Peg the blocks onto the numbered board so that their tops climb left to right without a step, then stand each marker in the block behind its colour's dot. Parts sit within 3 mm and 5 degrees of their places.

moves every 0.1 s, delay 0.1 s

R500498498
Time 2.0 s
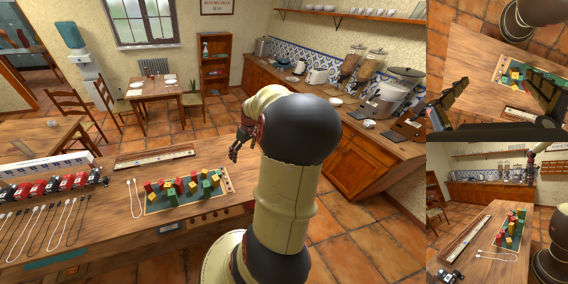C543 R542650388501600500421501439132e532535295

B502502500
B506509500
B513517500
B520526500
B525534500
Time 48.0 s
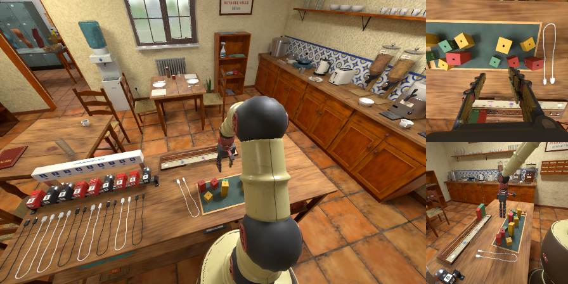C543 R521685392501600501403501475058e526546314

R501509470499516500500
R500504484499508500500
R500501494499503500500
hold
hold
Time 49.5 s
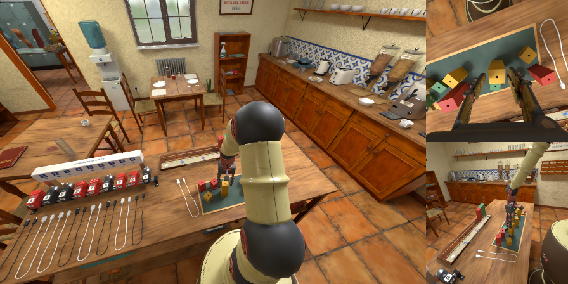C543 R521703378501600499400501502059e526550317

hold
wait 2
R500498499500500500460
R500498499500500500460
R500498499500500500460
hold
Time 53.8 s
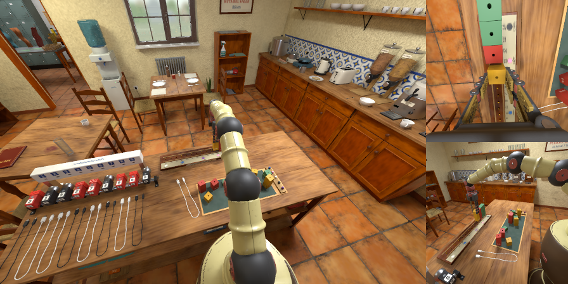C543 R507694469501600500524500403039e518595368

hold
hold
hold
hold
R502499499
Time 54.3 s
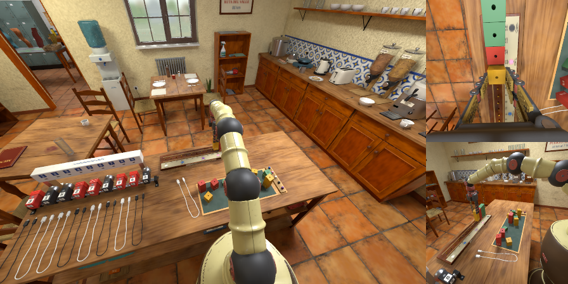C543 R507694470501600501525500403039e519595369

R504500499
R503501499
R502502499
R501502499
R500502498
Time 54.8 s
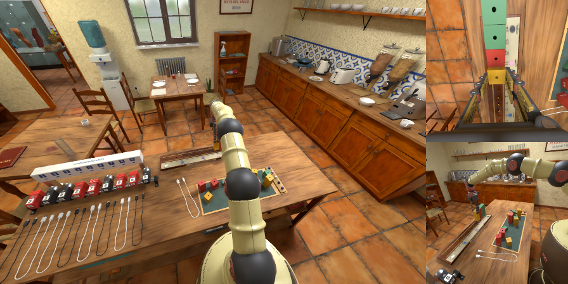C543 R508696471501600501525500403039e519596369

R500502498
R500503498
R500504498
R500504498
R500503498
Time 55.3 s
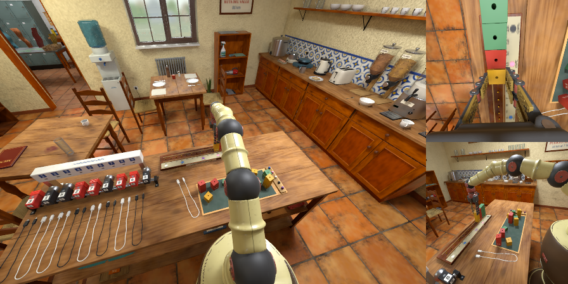C543 R509699471501600501525500403039e519598370

hold
hold
R500500498500500500519
hold
hold
hold
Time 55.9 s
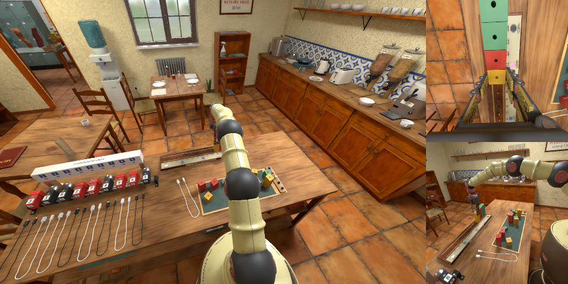C543 R509700471501600501525500403039e519599370

hold
hold
hold
hold
R499495498
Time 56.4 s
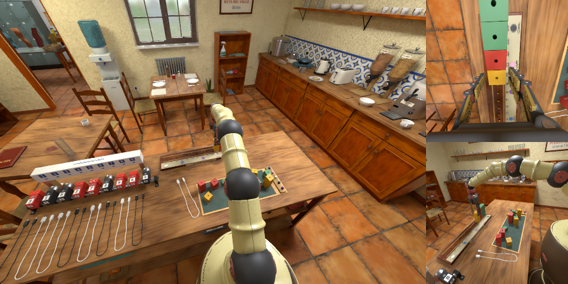C543 R509700471501600501525500403058e519599370

R499490499
R500480498
R501469497
R504462492
R510461483500501500500
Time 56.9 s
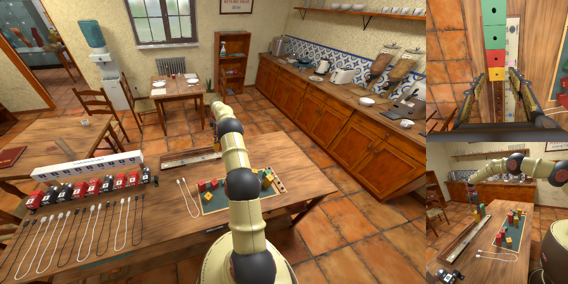C543 R509693470501600501525501403058e519595368

R519464470
R528470457500502500500
R534478449
R537487444499502500500
R538494443
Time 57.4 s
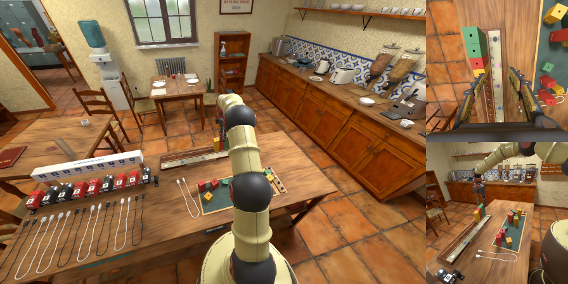C543 R520677454501600502523502403058e525571353

R537499443498502500500
R537505443
R538512442498502500500
R538520443499502500500
R537525445499502499500
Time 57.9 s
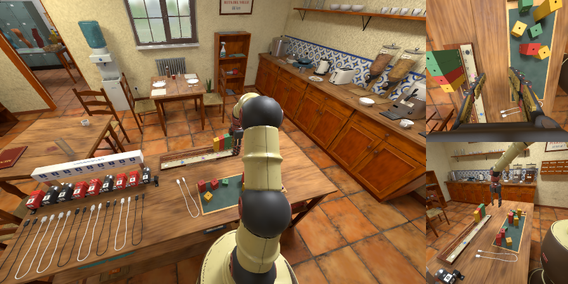C543 R540679424500600501520501402058e534555333

R533527449
R527524458499501499500
R519518469499501500500
R512510481
R506504490
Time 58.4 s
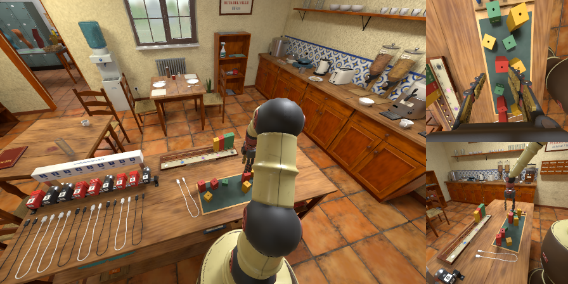C543 R555692401500600501517501401058e540552324

hold
R500499498
hold
hold
R500504498
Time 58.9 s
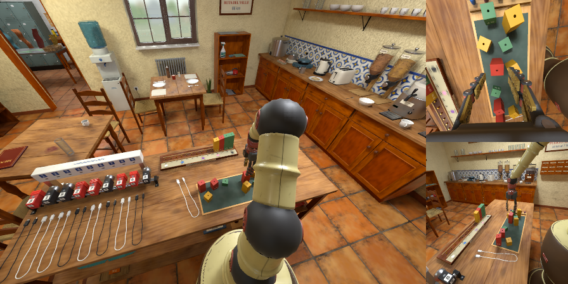C543 R557693398500600500517500401058e541552324

R500511498500501499500
R500517498
R499520499
R499520499
R500517499
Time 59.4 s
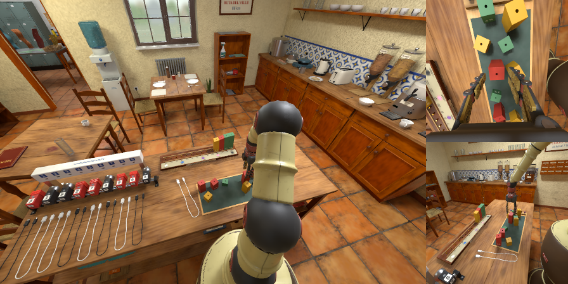C543 R557702398501600500516499401058e542555328

R500511498
R500506498
hold
hold
hold
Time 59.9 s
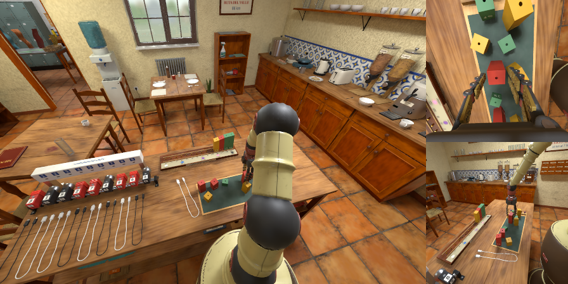C543 R557707398501600500516500401058e542558331

R500499499500500500460
R500499499500500500460
R500498499500500500460
hold
R500498498501500500460
R500498498501500500460
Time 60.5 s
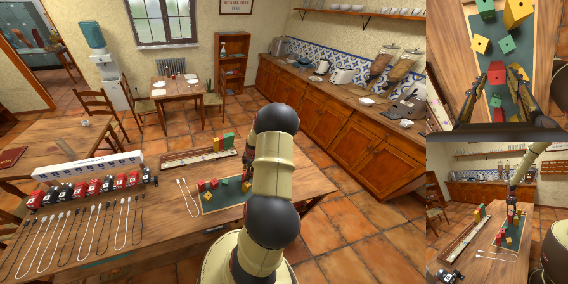C543 R557707398501600500516500401049e542558331

R500498499500500500460
hold
hold
hold
hold
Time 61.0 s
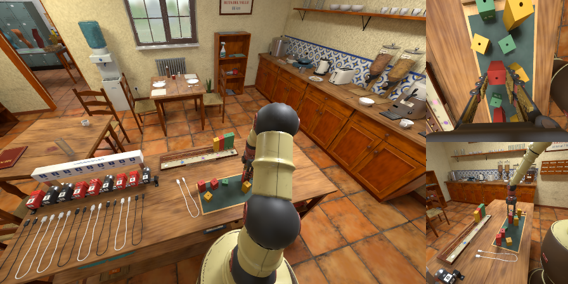C543 R557707398501600500516500401039e542558331

hold
R499491498
R498482500
R493466507
R485453516500499500500
R473444531
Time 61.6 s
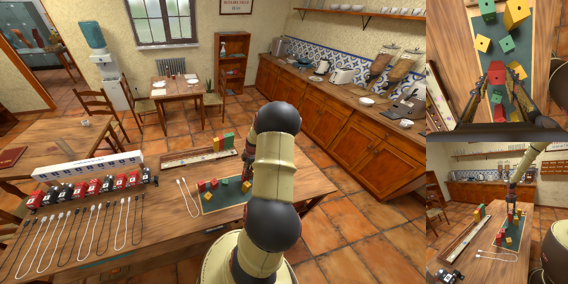C543 R555700399501600500516500401039e541555328

R463443542500498500500
R457443551
R454445553500498501500
R453450554500498501500
R453457553500498501500
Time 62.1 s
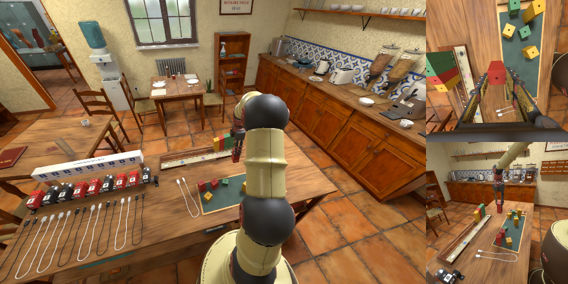C543 R537671422501600500519500402039e532552330

R453469553
R453481554501498501500
R454495553
R456505551501498500500
R461519543
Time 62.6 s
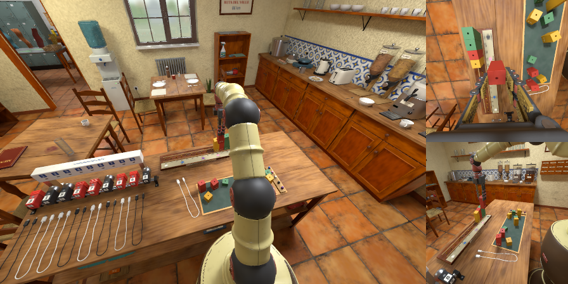C543 R512657451501600499522499402039e522566349

R467530535502499501500
R479541522
R489547511
R496551502
R499549499
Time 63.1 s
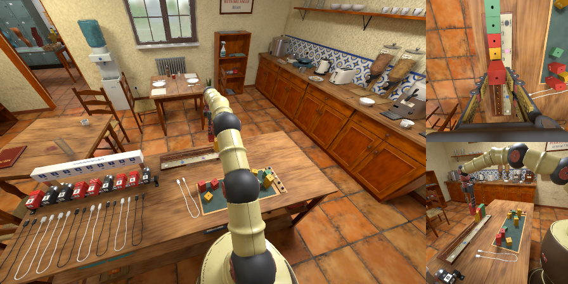C543 R498675467501600499524499403039e515588364

R500542498
R500533498
R500521498
R500511497
R500501498
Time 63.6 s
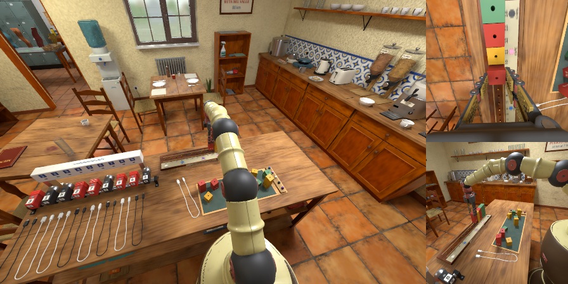C543 R498696468501600500524500403039e514596368

hold
hold
hold
R502500499
R504501499
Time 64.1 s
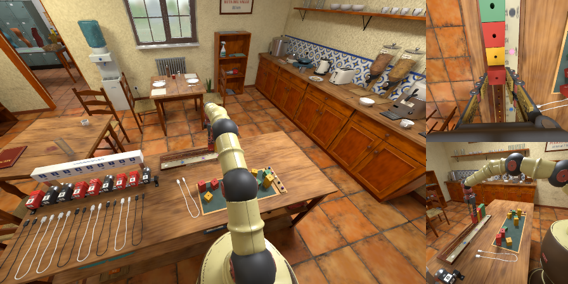C543 R498697468501600500524500403039e514596368

R504502498
R502502498500499499500
R500502498
R499502498
R500502498
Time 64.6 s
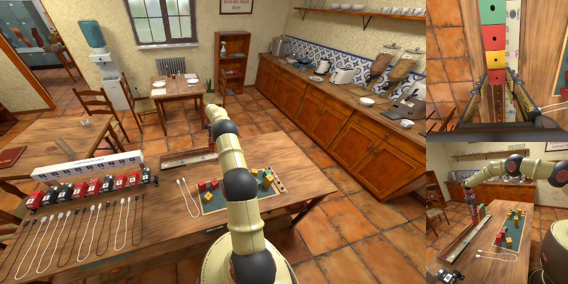C543 R499699468501600500524499403039e514597369

R501503498
R501504498
R500504498
R500502498
R500500498
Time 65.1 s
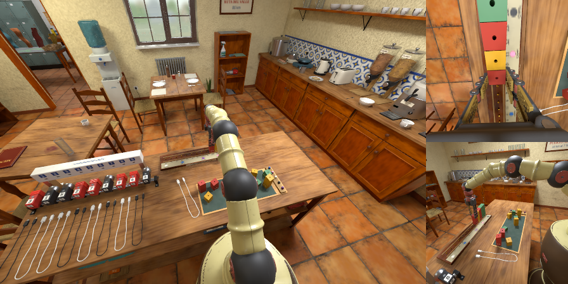C543 R499702468501600500524499403039e514599369

R500499498
hold
hold
R500500498500500500519
hold
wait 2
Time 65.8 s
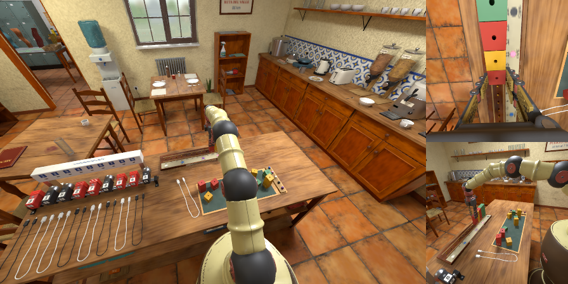C543 R499703468501600500524500403039e514599370

hold
hold
hold
hold
R500494498
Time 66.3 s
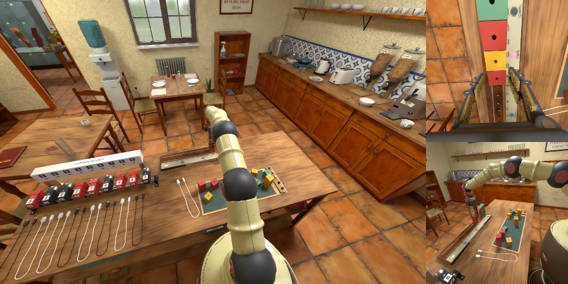C543 R499703468501600500524500403058e514599369

R500490498
R500481498
R501471497500501500500
R507462493500503500500
R517458485500506500500
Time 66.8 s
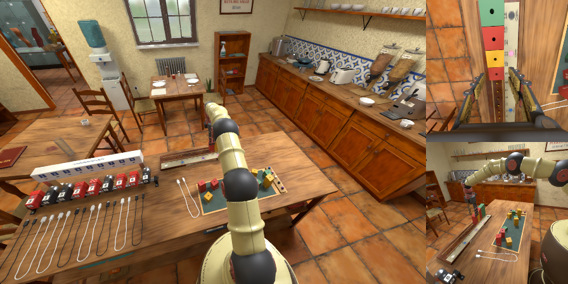C543 R500694467501600500523500403058e515595368

R530459474500511500500
R542462464500516500500
R550469458500518500500
R553476455499519500500
R554485455499520500500
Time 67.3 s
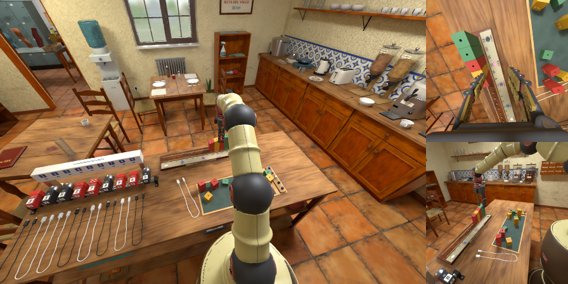C543 R519676451501600501498501400058e524572354

R554492455499521500500
R554497455498521500500
R555499455498521499500
R555504454499520499500
R555509454499520499500
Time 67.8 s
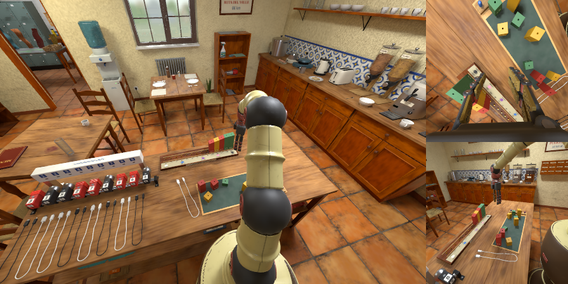C543 R548673428500600501461501408058e536557336

R555517454499520499500
R555524455499520499500
R554529455499520500500
R553531455499520500500
R549528459499519499500
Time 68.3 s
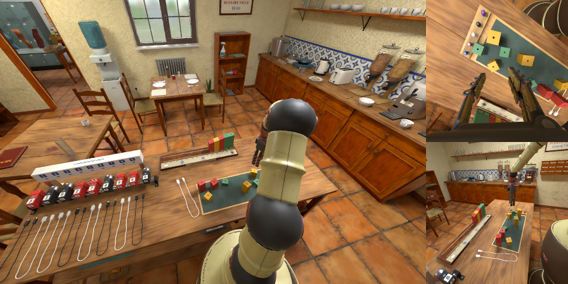C543 R577685405499600500430500428058e548553326

R541523464500516498500
R530516474500511498500
R518509483499506499500
R509504493499503499500
R503501497
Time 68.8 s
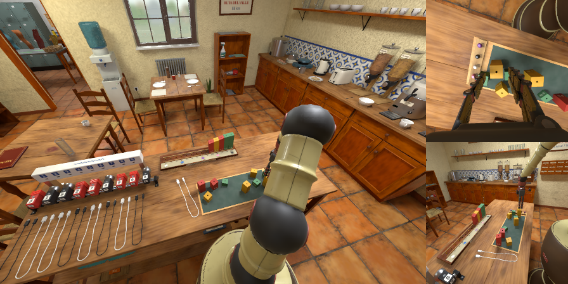C543 R593695391500600500416500445058e557555323

hold
hold
R500504498
R500510499
R500517499
